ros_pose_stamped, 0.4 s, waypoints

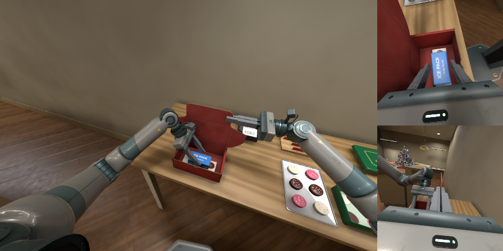R 604 -82 275, 18 98 -3, 98 -18 0, 2. L 532 22 70, -11 -56 -82, -98 18 1, 67. Base. Camera 137 12 666, 71 12 -70, 17 -99 0
right_pose: {position: {x: 0.6041, y: -0.0816, z: 0.2752}, orientation: {x: -0.552, y: -0.460, z: -0.534, w: 0.446}}
right_gripper: {position: 0.0024}
left_pose: {position: {x: 0.5317, y: 0.0221, z: 0.0699}, orientation: {x: 0.611, y: -0.732, z: 0.191, w: 0.233}}
left_gripper: {position: 0.0668}
base: {forward: 0.0000, left: 0.0000, turn_left: 0.000}

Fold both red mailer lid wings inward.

right_pose: {position: {x: 0.6040, y: -0.0807, z: 0.2742}, orientation: {x: -0.550, y: -0.464, z: -0.535, w: 0.442}}
right_gripper: {position: 0.0046}
left_pose: {position: {x: 0.5402, y: 0.0619, z: 0.1266}, orientation: {x: 0.610, y: -0.731, z: 0.193, w: 0.235}}
